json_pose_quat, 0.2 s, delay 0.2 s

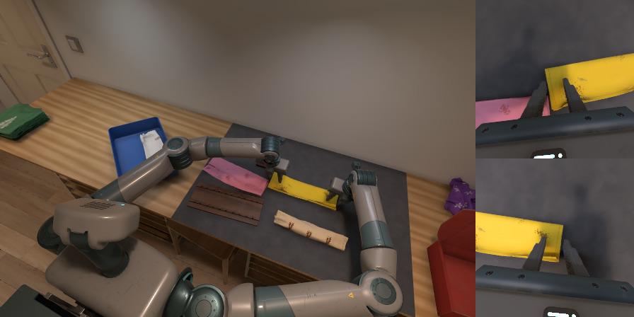R 677 -516 920, 30 11 -95, 1 -99 -11, 41. L 682 -250 921, 29 -12 -95, -5 -99 11, 40. Base. Camera -41 -351 1820, 63 25 -74, 40 -92 3
{"right": {"position": [0.677, -0.516, 0.920], "rotation": [0.054, -0.987, 0.001, -0.151], "gripper": 0.041}, "left": {"position": [0.682, -0.250, 0.921], "rotation": [0.060, 0.987, -0.015, 0.149], "gripper": 0.040}, "base": [0.000, 0.000, 0.000]}

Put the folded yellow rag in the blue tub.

{"right": {"position": [0.676, -0.515, 0.916], "rotation": [0.056, -0.987, 0.002, -0.150]}, "left": {"position": [0.682, -0.250, 0.916], "rotation": [0.060, 0.987, -0.015, 0.148]}}
